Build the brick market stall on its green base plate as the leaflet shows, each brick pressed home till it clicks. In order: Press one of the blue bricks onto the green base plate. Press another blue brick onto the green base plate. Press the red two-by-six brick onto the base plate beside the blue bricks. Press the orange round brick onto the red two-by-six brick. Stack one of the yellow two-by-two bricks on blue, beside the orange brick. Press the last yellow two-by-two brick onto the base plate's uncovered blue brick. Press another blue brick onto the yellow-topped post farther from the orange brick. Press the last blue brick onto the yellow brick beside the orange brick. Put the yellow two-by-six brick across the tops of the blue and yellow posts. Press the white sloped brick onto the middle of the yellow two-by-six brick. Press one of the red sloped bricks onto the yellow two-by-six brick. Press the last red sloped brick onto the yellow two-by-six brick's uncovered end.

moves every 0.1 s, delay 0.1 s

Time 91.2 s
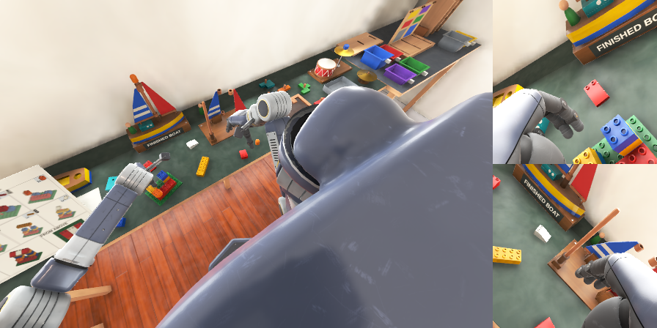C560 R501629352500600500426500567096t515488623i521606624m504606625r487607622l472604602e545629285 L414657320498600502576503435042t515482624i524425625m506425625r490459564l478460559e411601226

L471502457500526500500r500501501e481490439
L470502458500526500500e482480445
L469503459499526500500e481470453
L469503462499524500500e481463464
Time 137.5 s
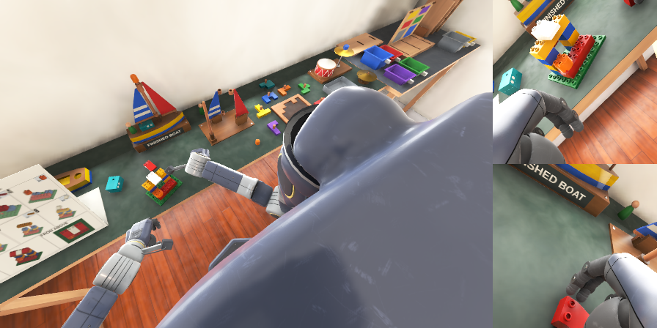C560 R455674347498600502470497595043t515518624i524575625m506575625r490541561l479539555e537629289 L428669272500600500539500408042t515482624i524425625m506424625r490459566l479461560e414603174

R501493500r500499503
R501487500r500500502
R502481500r500500502e500499508
R503478501t500501500
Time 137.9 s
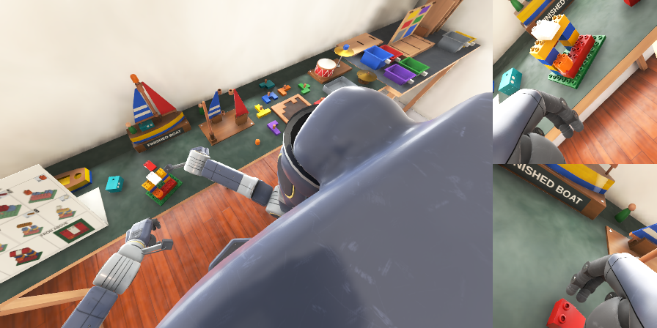C560 R455671347498600502470497595043t515518624i524575625m506575625r490540565l478539559e537629289 L428669272500600500539500408042t515482624i524425625m506424625r490459566l479461560e414603174

R506479502r500500501
R508482502
R507489501
hold
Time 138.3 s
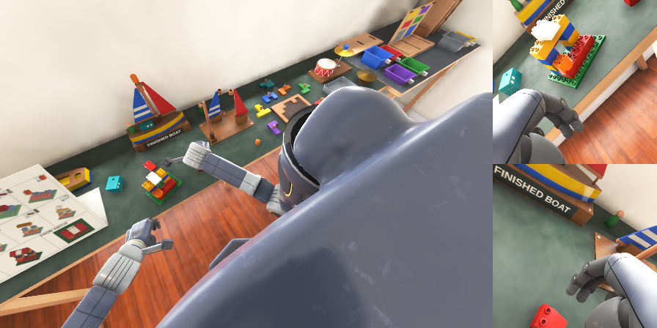C560 R458662348498600502470497595042t515518624i524575625m506575625r490540566l478539559e538629290 L428669272500600500539500408042t515482624i524425625m506424625r490459566l479461560e414603174

hold
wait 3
Rt500497501i499505501m500496498
Rt500488502i497515502m499483488
Rt500477500i494524500m499470468
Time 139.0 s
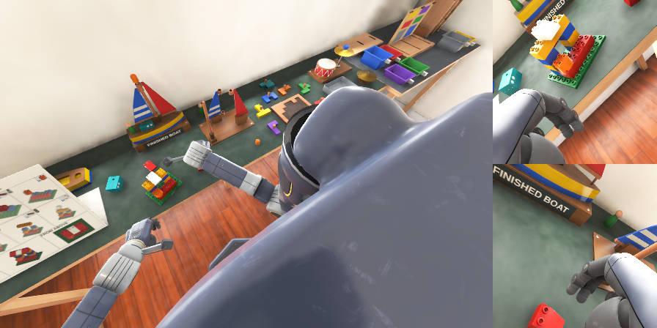C560 R458662348498600502470497595044t515517625i524578626m506573624r490540566l478539559e538629290 L428669272500600500539500408042t515482624i524425625m506424625r490459566l479461560e414603174

Rt500474498i493522498m500474458
Rt500480497i494516496m501486463
Rm501497484
Rm500498493
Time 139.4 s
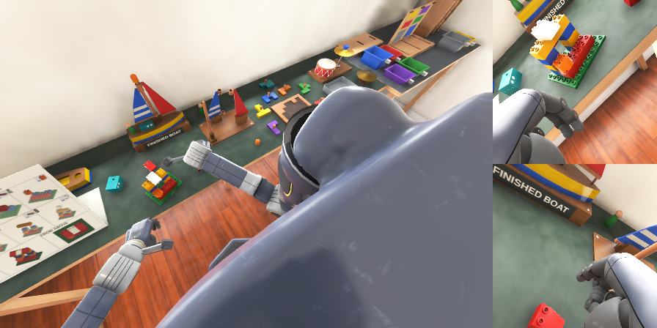C560 R458662348498600502470497595069t515490623i516603624m506544579r490540566l478539559e538629290 L428669272500600500539500408042t515482624i524425625m506424625r490459566l479461560e414603174

Rm500500496
Rm500500496
hold
hold
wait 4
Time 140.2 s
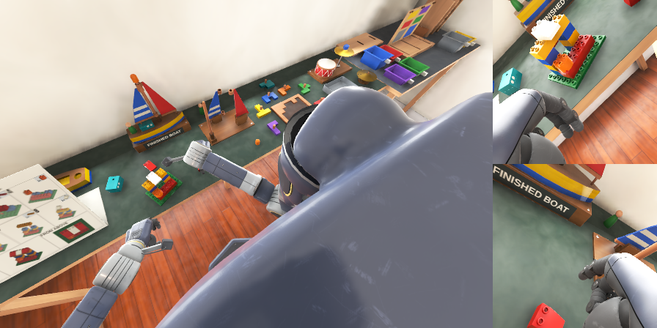C560 R458662348498600502470497595072t515487623i515606623m506543574r490540566l478539559e538629290 L428669272500600500539500408042t515482624i524425625m506424625r490459566l479461560e414603174

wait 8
R501501499501488500500t500513502i500485502
R501502499501476501500t500517500i500481496
R501502500502471501500t500515499i500483495
R501501500502471501500t500510494i500490490
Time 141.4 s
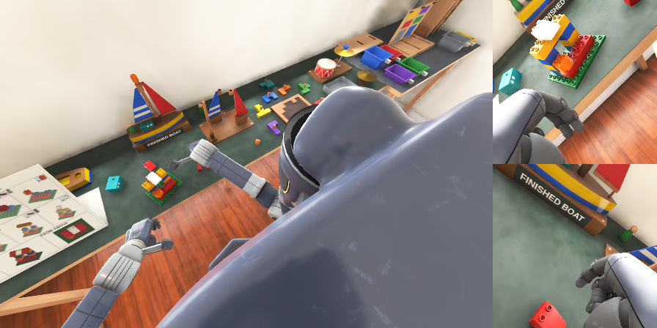C560 R458663347497600502453497588055t515498625i515593624m506543574r490540566l478539559e539629285 L428669272500600500539500408042t515482624i524425625m506424625r490459566l479461560e414603174

R501501500502471502500t500507492i500495492
R501502500502470502500t500503494i500496493
R501502500502470502500t500504493
R502501500502471502500t500504498i500498500
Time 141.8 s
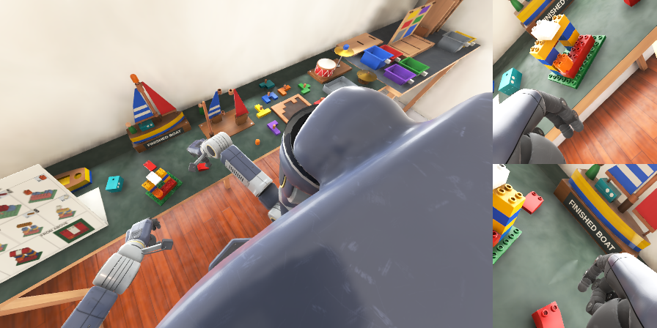C560 R458664348494600503420493559038t515509617i515581613m506543574r490540566l478539559e539630281 L428669272500600500539500408042t515482624i524425625m506424625r490459566l479461560e413603174

R502501499501470502500t500511498i501492499m500500498r500500498l501500498
R501501500501470502500t500502498i500499500m500501500r500500501l501500500e509495531
R501502500500471503500t500505499i500495498m500500499r500500499l500500499
R501502500500471503500t501508498i501493497m500500497r500500497l500500498
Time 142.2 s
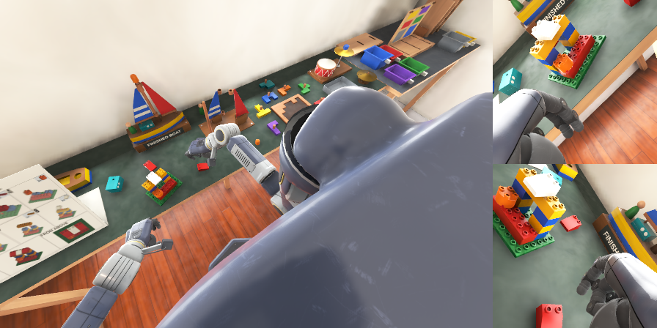C560 R458664348490599501401490513029t515516613i516577612m506544573r490540565l479539559e542629291 L428669272500600500539500408042t515482624i524425625m506424625r490459566l479461560e413603174

R501502499500470503500t500497497i500504499m500500501r500500501l500500501
R501503499500472502500
R500508500500483501500r500500502l500500502
R500512500500494501500i499503501
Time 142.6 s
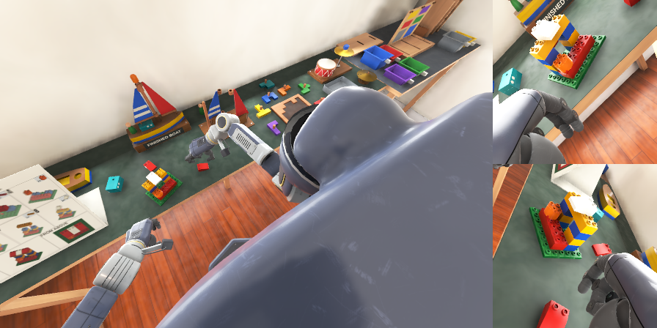C560 R458666348487599496405487472032t515515610i516579611m506544574r490540566l479539559e543624306 L428669272500600500539500408042t515482624i524425625m506424625r490459566l479461560e413603173

R501509499
R501502498500500500500
hold
hold
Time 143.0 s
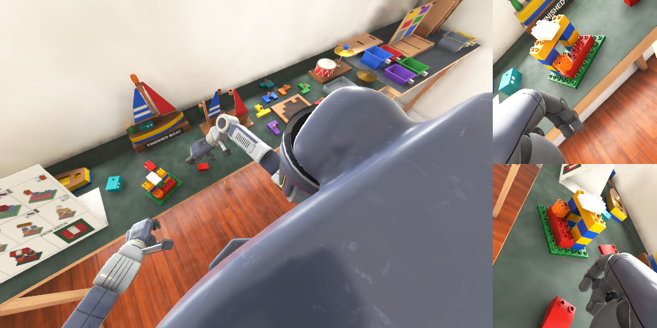C560 R458669348487599496406486469035t515513610i515581611m506544574r490540566l478539560e543623308 L428669272500600500539500408042t515482624i524425625m506424625r490459566l479461560e414603174

R500508499
R500516499
R500519499
R501518499
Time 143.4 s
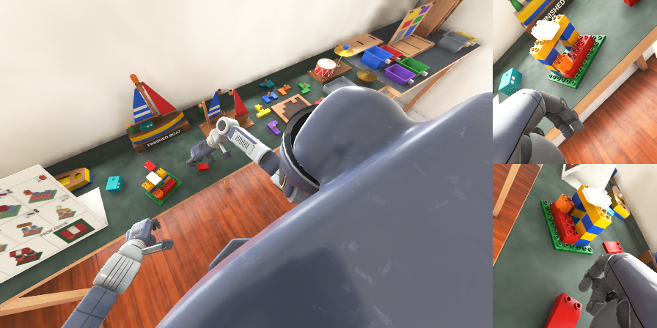C560 R458673348487599495406486469035t515513610i515581611m506544574r490540566l478539560e542624307 L428669272500600500539500408042t515482624i524425625m506424625r490459566l479461560e414603174

R501514499
R501508499t501504497i501496496
R501503500t501505497i501495496
Rt501505498
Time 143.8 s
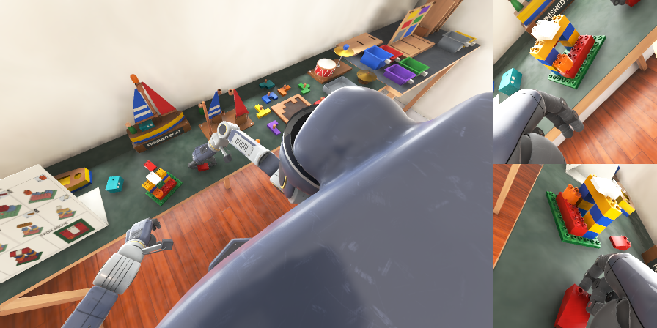C560 R458679348487599496406486469031t516515608i516579609m506544574r490540566l478539560e541624307 L428669272500600500539500408042t515482624i524425625m506424625r490459566l479461560e413603174

Rt500503499i500500499
Rt500504499i501496499m500500499r500500499l500500499
Rt500510499i501491498m500500497r500500497l500500497
R500498499t501514497i502486496l501500497
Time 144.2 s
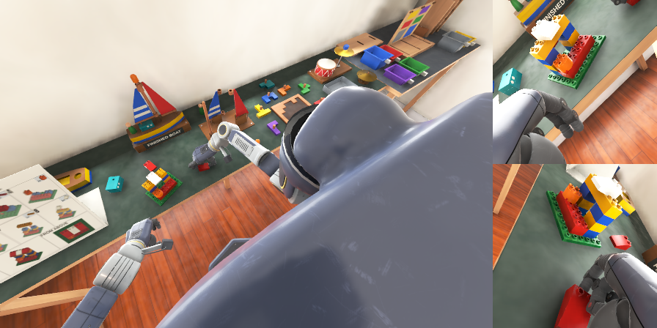C560 R458679348487599496406486469028t516517607i516577608m506544573r490540565l478539559e541624307 L428669272500600500539500408042t515482624i524425625m506424625r490459566l479461560e413603174

R500490499m500500497r500500497
R499481499500501500500t501516495i502486495m500500497r500500497l501501498
R488474494500507499500t501517494m500500497l501501498e502501498
R477472488500514498500m500500497r500500497l500500498e499503494
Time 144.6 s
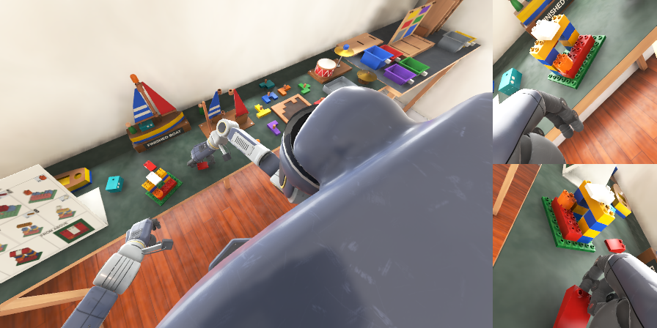C560 R457674347487599496405486472027t516518608i516575607m506544569r490540562l479540556e542624306 L428669272500600500539500408042t515482624i524425625m506424625r490459566l479461560e414603173

R469471485500521497500m500500497r500500497l500500498e494504491
R466471485501527496500e490503492
R465472485500529496500t501516494m500500497r500501497l500501498
R466474485499530497500
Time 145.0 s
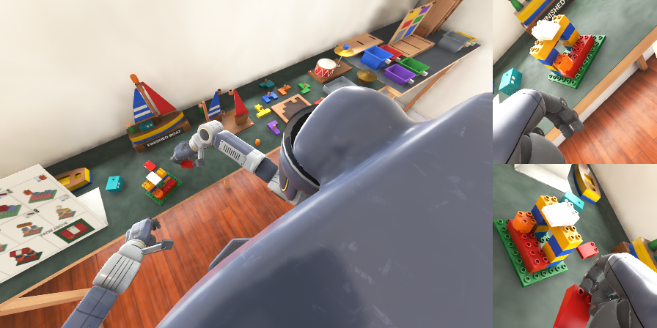C560 R443661341492600500400492505026t517519608i516575607m506544566r490540559l479540553e539625304 L428669272500600500539500408042t515482624i524425625m506424625r490459566l479461560e414603174

R466476484499529497500
R466478482500527497500m500501498r499501499l500501498
R469481482500523499500
R474487483499517500500
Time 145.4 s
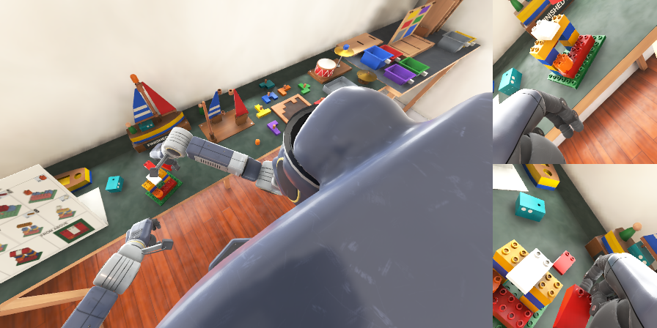C560 R428651334497600502411496545027t517519608i516575607m506545564r490541557l478541551e529623308 L428669272500600500539500408042t515482624i524425625m506424625r490459566l479461560e414603174

R484499488499510499500r500502499
R493507494
R498506498500501500500
hold
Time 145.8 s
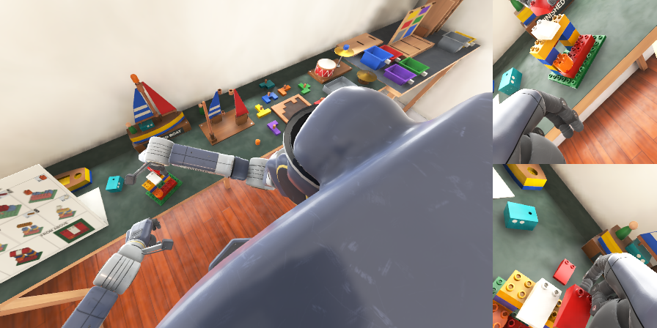C560 R422651329498600501417498556027t517519608i516575607m506545563r490543556l478542551e521621310 L428669272500600500539500408042t515482624i524425625m506424625r490459566l479461560e414603174

R501500500
hold
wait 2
R503501500500501500500
R504503501500502500500
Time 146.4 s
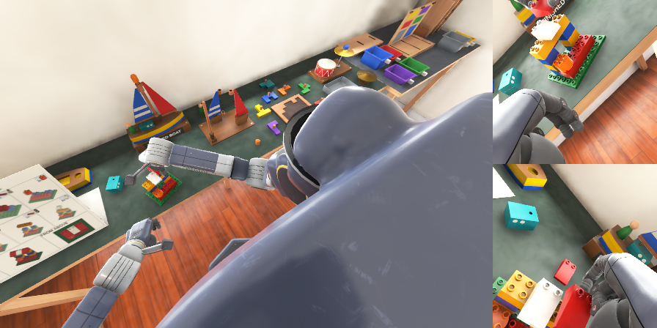C560 R422652329498600501417497556027t517519608i516575607m506545563r490543556l478542550e521621310 L428669272500600500539500408042t515482624i524425625m506424625r490459566l479461560e414603174

R502506500
R501509499
R501509498
R500507498
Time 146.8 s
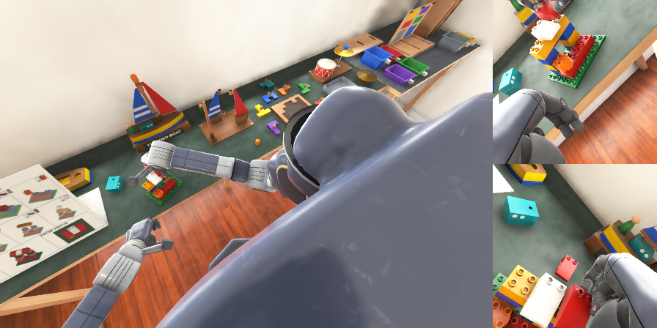C560 R422655330498600501418498557027t517519608i516575607m506545563r490543556l478542550e522622309 L428669272500600500539500408042t515482624i524425625m506424625r490459566l479461560e414603174

R500506499
R501504500
R501502500
hold
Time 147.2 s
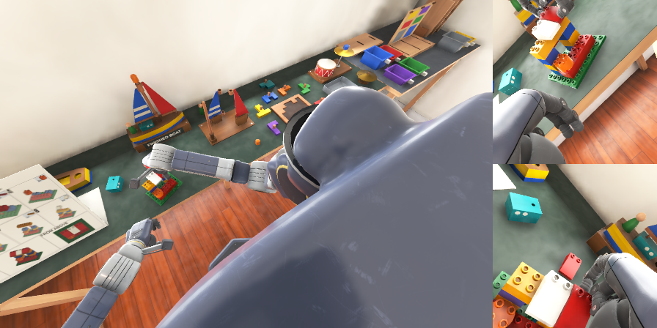C560 R422657329498600501418498557027t517519608i516575607m506545563r490543556l478542550e522622308 L428669272500600500539500408042t515482624i524425625m506424625r490459566l479461560e414603174

hold
Rt500508497i501493499
Rt500499500i500499500
Rt499498500i500501500
Rt499497501i499503500
Rt499496503i499504503
Rt499494505i499506506m500500502r500499502l500499501
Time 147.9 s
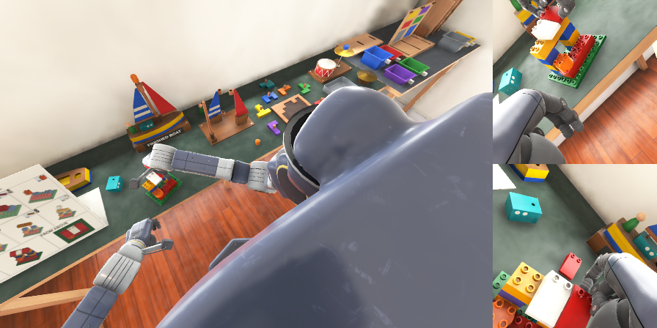C560 R422658329498600501418498557030t516516608i516577607m506545563r490543556l478542550e522622308 L428669272500600500539500408042t515482624i524425625m506424625r490459566l479461560e414603174

Rt499496504m500497505r500497503l501498505
Ri500502503m500499507r500498506l500499504
R501496499m500498509r500499504l501498504
R501489499m500501511l500499504
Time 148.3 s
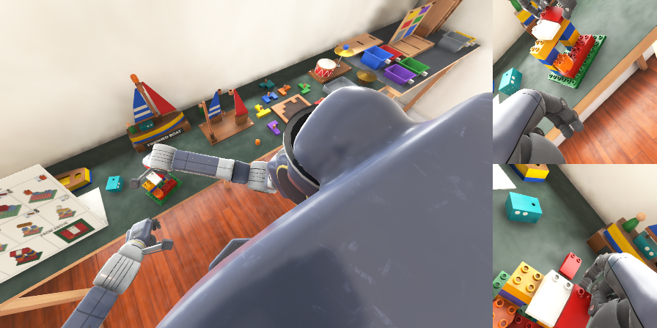C560 R422657329498600502418498557037t515511613i515582613m506543568r490541560l478540554e522622308 L428669272500600500539500408042t515482624i524425625m506424625r490459566l479461560e414603174

R500484500m500501506r500500502l501499504
R501484500m500501501r500500502l500500504
R505488497501500502500r500500502l501500502
R512496493504499506500r500500502e518508487
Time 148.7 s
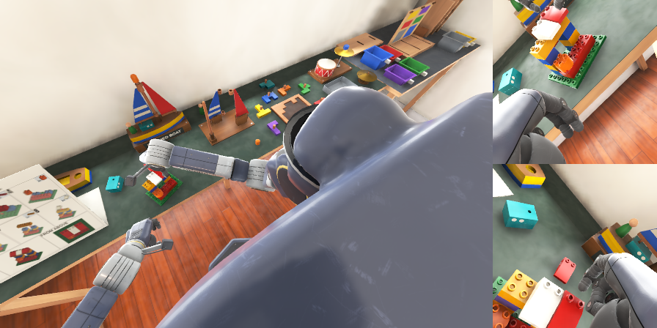C560 R422651329498600502418497557037t515511613i515582613m506544575r490541563l478539559e521622309 L428669272500600500539500408042t515482624i524425625m506424625r490459566l479461560e414603174

R516502489505499508500r500500502
R516505489505499508500r500500502
R512507492504499506500
R506509497
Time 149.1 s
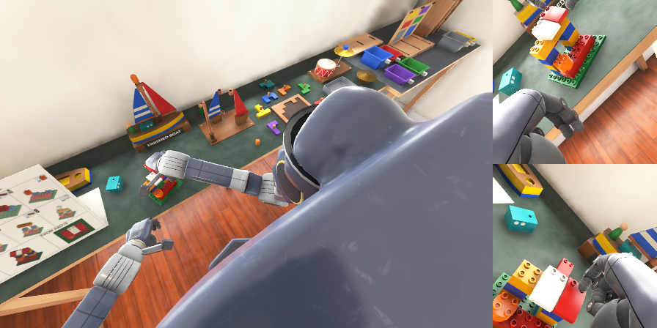C560 R428653325486599508418484555037t515511613i515582613m506544574r490541565l479539559e530627299 L428669272500600500539500408042t515482624i524425625m506424625r490459566l479461560e414603174

R501510499
R500510500
R501511499
R502514499
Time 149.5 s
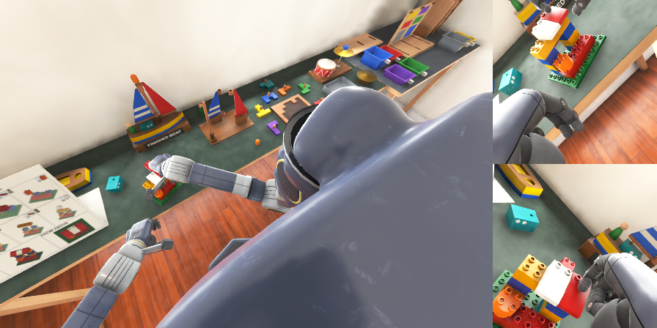C560 R428656325484598510418481555036t515511613i515580612m506544574r490541565l479539559e533628295 L428669272500600500539500408042t515482624i524425625m506424625r490459566l479461560e413603174

R502514499i500503503
R501512500499500498500
hold
Ri499504505
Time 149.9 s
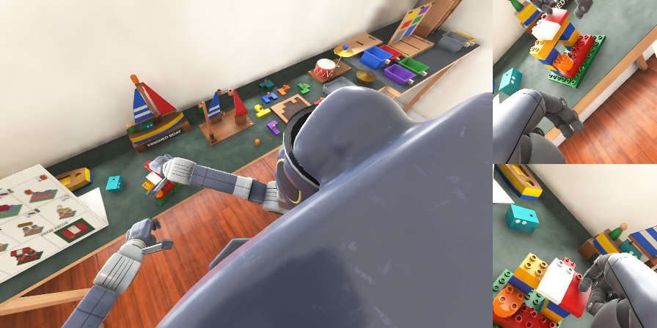C560 R427657326482598511419479554036t515511613i515580611m506544574r490541566l479539559e533628294 L428669272500600500539500408042t515482624i524425625m506424625r490459566l479461560e413603175

R502511499i499505505
R502506499i499506505
R502497500
R501488501i500506504
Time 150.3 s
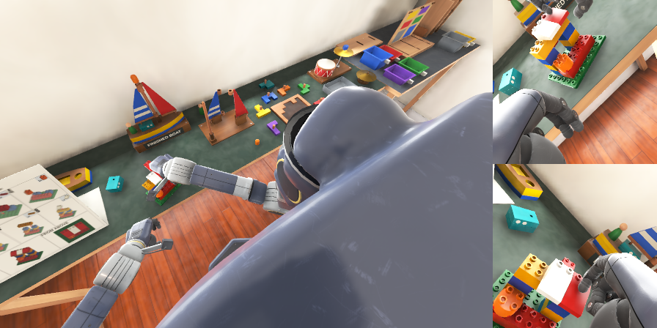C560 R428656325483598511419480555036t515511613i515581614m506544574r490541565l479539559e534628293 L428669272500600500539500408042t515482624i524425625m506424625r490459566l479461560e413603175

R500480501
R494479504500500499500t500503499i501497500
R482484512501501499500t500509498i501488498m500500498r500500499l500500499
R469490520502501497500t500502499i500495499m500500499r500500501l500501500
